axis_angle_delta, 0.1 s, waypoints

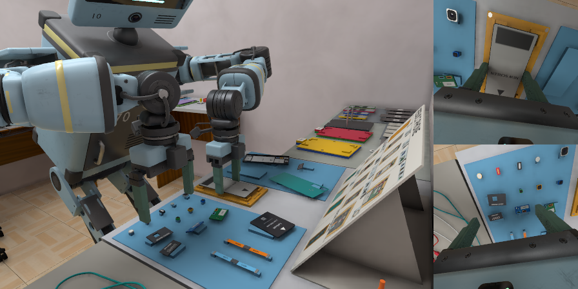R 490 -225 835, 0 0 -100, -1 100 0, 110. L 479 -2 775, 0 0 -100, 1 100 0, 68. Base. Camera 855 -558 1098, -56 77 -31, 82 58 -5

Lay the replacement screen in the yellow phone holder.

right position: -0.1 -0.1 0.0; rotation: 0.85 -0.17 -0.49 0.4
left position: 0.1 0.3 0.0; gripper: 6.4
base: 0.0 0.0 0.0
